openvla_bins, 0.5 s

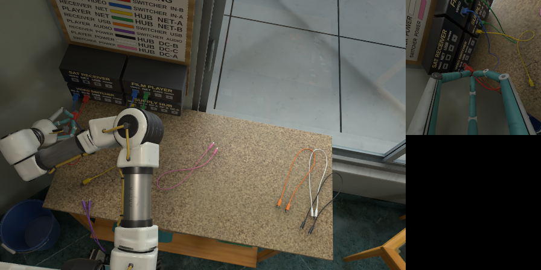R -471 -51 1213, 13 -28 95, -30 90 31, 5, tips 0 -13 199, 7 1 199, -7 1 199. Base. Camera 1419, 8 -44 -89

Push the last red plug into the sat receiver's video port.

107 78 164 143 127 109 5 128 128 128 128 128 128 128 128 128 128 128 128
